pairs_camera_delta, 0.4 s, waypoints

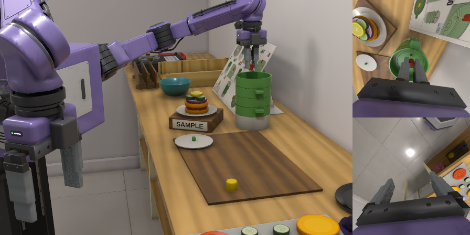R -176 108 639, 3 95 31, 40 -29 87, 94. L 266 -187 1610, 3 95 31, 98 -10 19, 15. Base. Camera 543, -3 -95 -31

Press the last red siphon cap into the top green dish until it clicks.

L: position x=+1 y=+32 z=+9 grip=-15 | base forward=+0 left=+0 turn_left=+0.0
